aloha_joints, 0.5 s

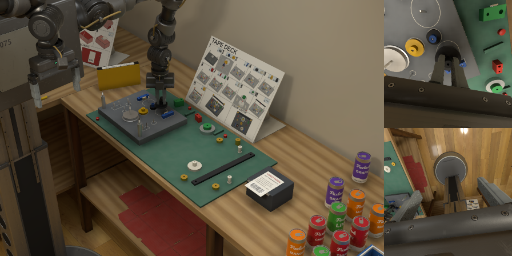R joints 130 7 -86 128 -69 35 -141, 315 -30 534, 0 0 -100, 0 -100 0, 110. L joints -12 93 -95 105 18 -12 41, -3 605 93, 0 0 -100, 71 70 0, 14. Torso joints 927. Base. Camera 1506 -687 1335, -59 57 -57, 70 72 0
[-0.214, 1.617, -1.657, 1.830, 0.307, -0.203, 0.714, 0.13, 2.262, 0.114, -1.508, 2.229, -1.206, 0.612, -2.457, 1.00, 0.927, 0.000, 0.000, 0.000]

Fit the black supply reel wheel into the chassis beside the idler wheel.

[-0.210, 1.581, -1.650, 1.794, 0.294, -0.205, 0.720, 0.00, 2.262, 0.114, -1.508, 2.229, -1.206, 0.612, -2.458, 1.00, 0.927, 0.000, 0.000, 0.000]
